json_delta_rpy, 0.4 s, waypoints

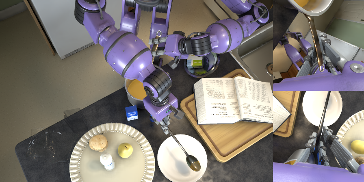R 638 236 152, 15 18 -97, 78 -63 0, 15. L 314 123 132, -19 -74 -65, 30 -67 68, 15. Camera 976 234 1154, -40 -12 -91, -25 97 -2

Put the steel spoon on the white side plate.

{"right": {"position": {"x": 2.7, "y": 3.9, "z": -74.2}, "rotation": {"roll": 0.6, "pitch": -0.6, "yaw": -1.0}, "grip": 0.00}, "left": {"position": {"x": 0.5, "y": -0.4, "z": 0.0}, "rotation": {"roll": 0.2, "pitch": -0.3, "yaw": 0.0}, "grip": 0.09}}
